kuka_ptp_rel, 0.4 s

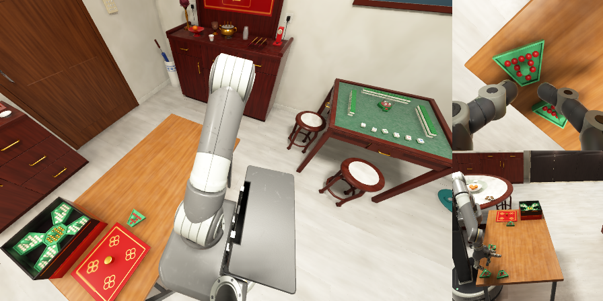R joints 97 39 14 95 -21 58 -132, 115 -569 101, 8 5 -100, 83 55 9, 21, tips 0 -23 176, 30 125 156, 0 21 179, -30 123 159. Torso joints 751. Base. Head -76 53. Camera -42 85 812, 15 -58 -80, -97 -25 0

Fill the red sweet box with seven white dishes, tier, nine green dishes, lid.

PTP_REL {A1 -0.45, A2 3.74, A3 -0.60, A4 0.45, A5 0.64, A6 -4.94, A7 1.76}
